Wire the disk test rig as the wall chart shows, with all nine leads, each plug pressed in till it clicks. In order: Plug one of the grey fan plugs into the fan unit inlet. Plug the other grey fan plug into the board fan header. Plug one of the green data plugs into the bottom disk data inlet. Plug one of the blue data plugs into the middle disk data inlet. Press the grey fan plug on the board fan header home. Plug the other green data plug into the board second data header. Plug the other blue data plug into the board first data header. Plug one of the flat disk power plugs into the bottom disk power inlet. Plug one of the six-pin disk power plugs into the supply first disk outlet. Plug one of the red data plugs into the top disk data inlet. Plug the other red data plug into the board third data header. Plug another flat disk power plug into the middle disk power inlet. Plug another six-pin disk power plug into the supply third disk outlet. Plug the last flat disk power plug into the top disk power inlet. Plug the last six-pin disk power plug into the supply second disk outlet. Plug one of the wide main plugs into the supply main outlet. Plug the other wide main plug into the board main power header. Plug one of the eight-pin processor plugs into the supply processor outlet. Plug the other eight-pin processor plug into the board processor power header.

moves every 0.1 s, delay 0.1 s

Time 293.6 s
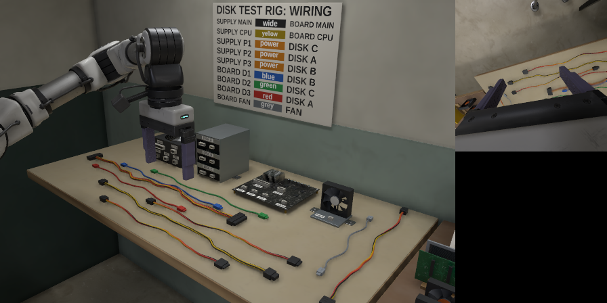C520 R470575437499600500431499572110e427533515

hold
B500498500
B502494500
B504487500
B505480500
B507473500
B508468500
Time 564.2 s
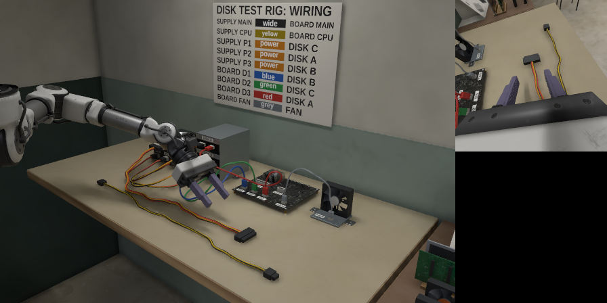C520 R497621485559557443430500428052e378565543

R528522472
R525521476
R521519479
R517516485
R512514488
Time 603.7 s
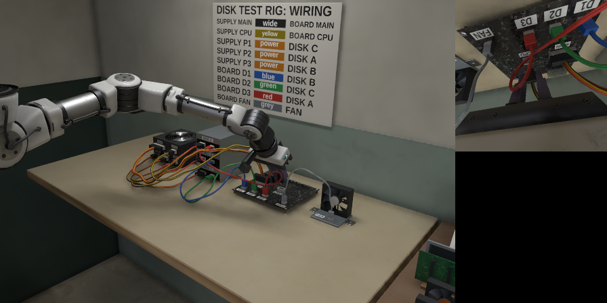C520 R540622531539582542426500568020e431556526

R500511500
R500508500
R500508500
R501511500
R501515501
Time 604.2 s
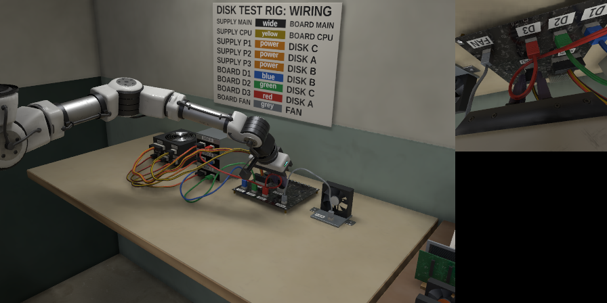C520 R541626531539581543426500567020e432558525

R502520502e503506498
R502523503e504508498
R502524503
R502523503
R501517502498501503500
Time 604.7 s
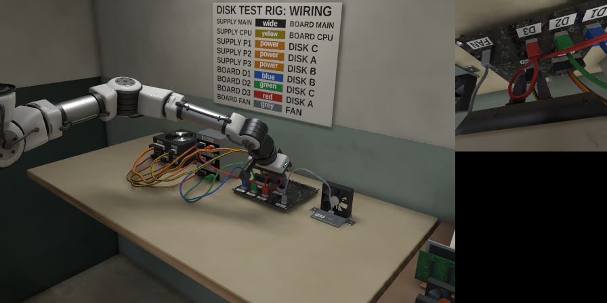C520 R541626531540580544426500567020e432558525

R500511501
R501506501
hold
hold
R500500500
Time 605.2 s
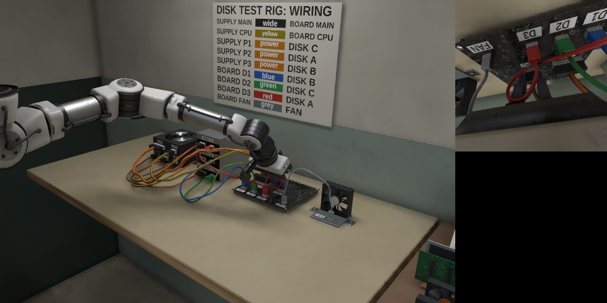C520 R541628531539582542427500568020e432559525

hold
hold
hold
R500500500500500500510
hold
hold
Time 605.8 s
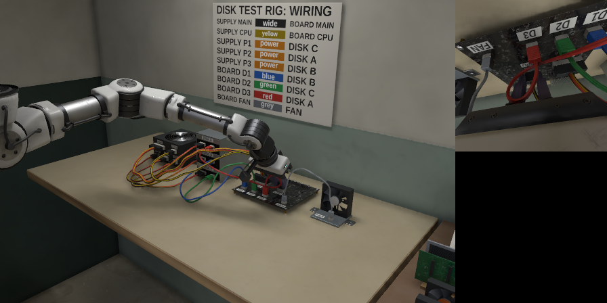C520 R541628531539582542426500568023e432559525

hold
hold
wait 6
R500500500500500500470
hold
hold
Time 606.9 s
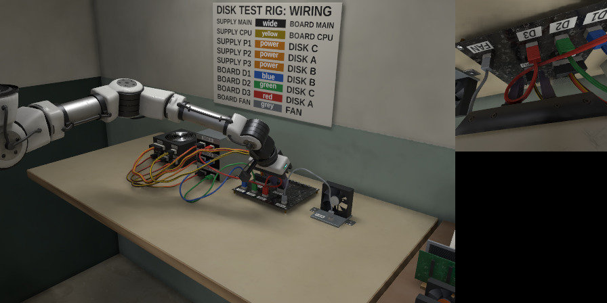C520 R540627530539582542427500568030e432558525

hold
hold
hold
R500503500
R501507502
R502510503
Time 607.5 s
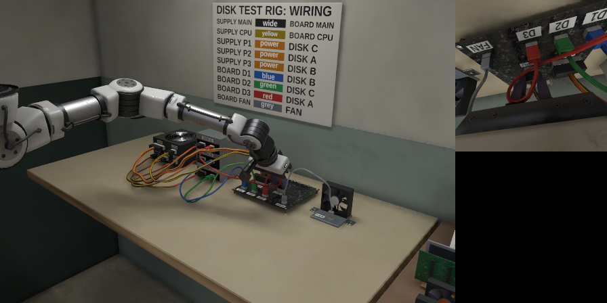C520 R540627531539582543426500568020e432559525

R502513503
R502514503
hold
R502510503
R501506502
R500503502
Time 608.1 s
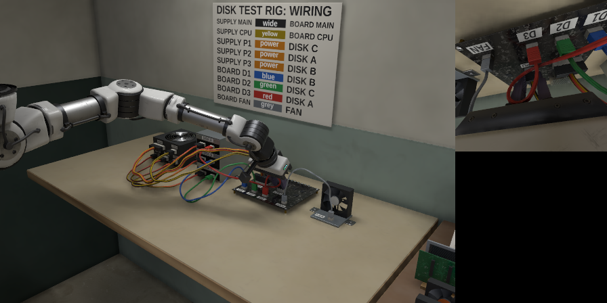C520 R541628531539582543426500568020e432559525

hold
hold
R500500500
hold
hold
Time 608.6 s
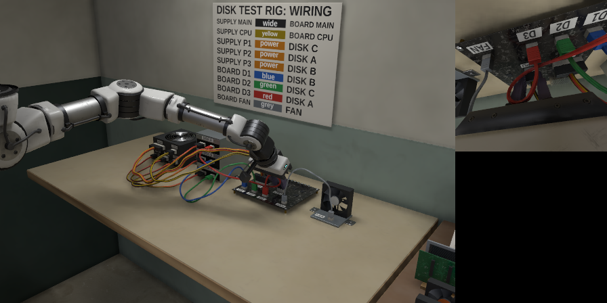C520 R541628531539582542427500568020e432559526

hold
R500500500500500500510
hold
hold
hold
hold
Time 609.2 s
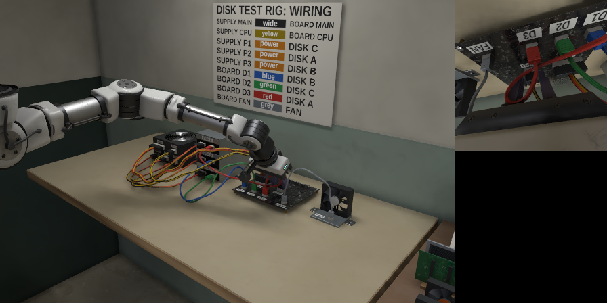C520 R540628531539582542427500568030e432559526

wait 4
R498496498
R495490495
R490480490
R487473486
R484466482e489476504
R482461480e488472503
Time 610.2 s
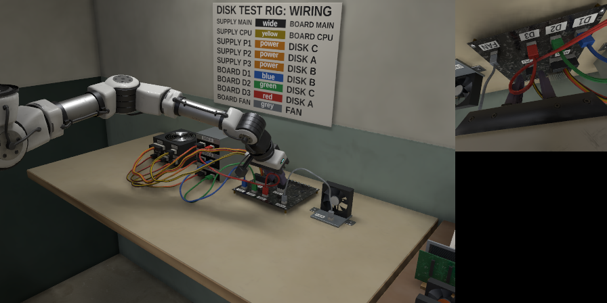C520 R536619526539582542427500568030e428553528

R481457476e488470501
R481456473e488472500
R479459469e490473498
R477464465e490475498
R472471460
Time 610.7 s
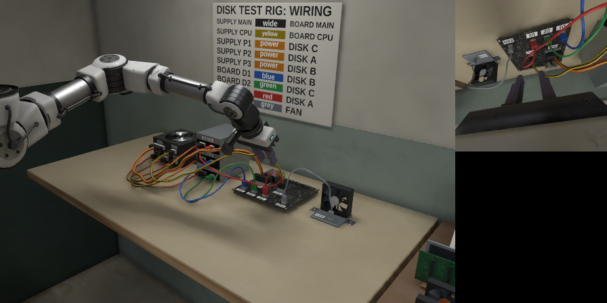C520 R526599513539582542427500568030e422539528

R469476456e494493501
R467481456e496499502
R469486460e498496500
R476491469e500492497
R484495478e501494497
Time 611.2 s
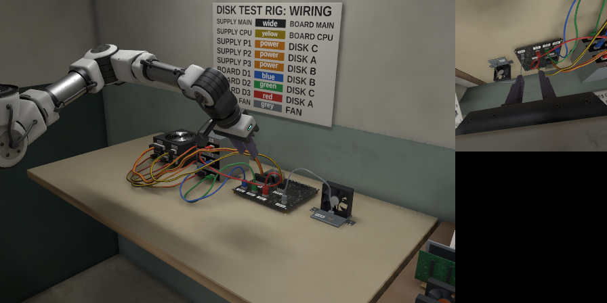C520 R511588493539582543427500568030e419535527

R492498489
hold
hold
hold
hold
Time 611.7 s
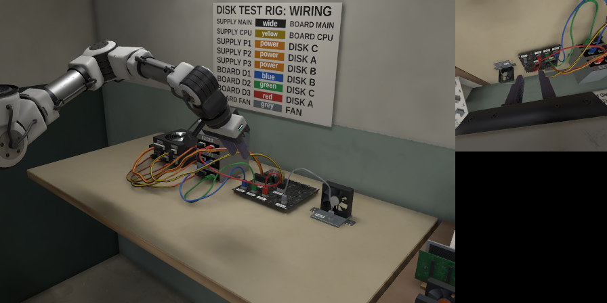C520 R508587489539582543427499568030e420534527

hold
hold
hold
hold
hold
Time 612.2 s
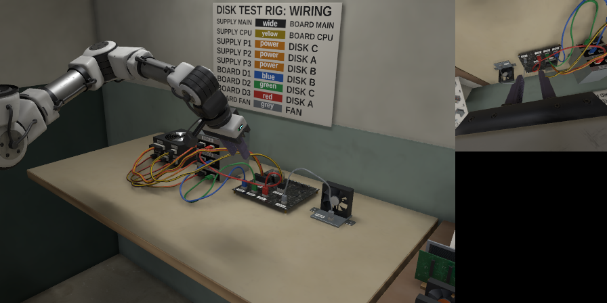C520 R508587489539582542427499568030e420534527

done
